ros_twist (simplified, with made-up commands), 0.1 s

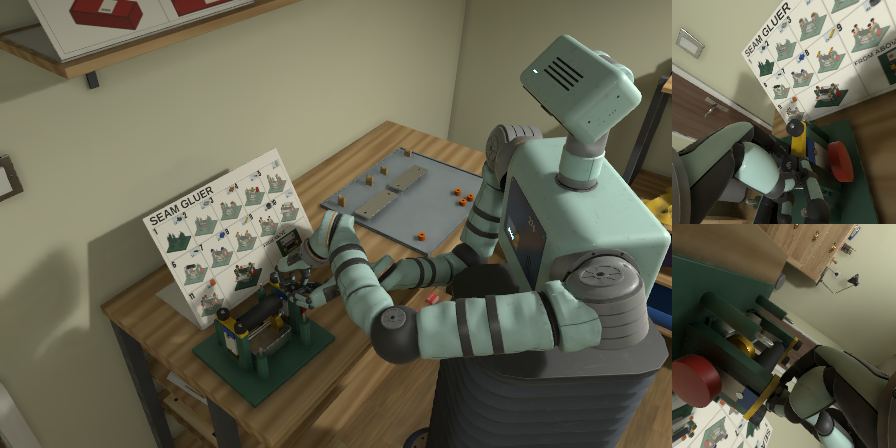R 520 -96 149, 78 -57 -25, 59 81 0, 10, tips 12 23 104, 13 54 105, 5 37 54. L 523 -96 155, 0 1 -100, -99 14 0, 10, tips 15 -24 104, 13 -55 105, 5 -38 53. Base. Camera 463 763 992, -3 -79 -61, -100 4 0

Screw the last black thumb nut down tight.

right_twist: {linear: {x: 0.003, y: 0.009, z: -0.003}, angular: {x: 0.00, y: 0.00, z: -0.46}}
right_gripper: {position: 0.000}
right_thumb: {thumb_x: 0.000, thumb_y: 0.000, thumb_z: 0.000}
right_index: {index_x: 0.000, index_y: 0.000, index_z: 0.000}
right_middle: {middle_x: 0.000, middle_y: 0.000, middle_z: 0.000}
left_twist: {linear: {x: 0.000, y: 0.000, z: 0.000}, angular: {x: 0.00, y: 0.00, z: -0.38}}
left_gripper: {position: 0.000}
left_thumb: {thumb_x: 0.000, thumb_y: 0.000, thumb_z: 0.000}
left_index: {index_x: 0.000, index_y: 0.000, index_z: 0.000}
left_middle: {middle_x: 0.000, middle_y: 0.000, middle_z: 0.000}
cmd_vel: {linear: {x: 0.000, y: 0.000}, angular: {z: 0.00}}
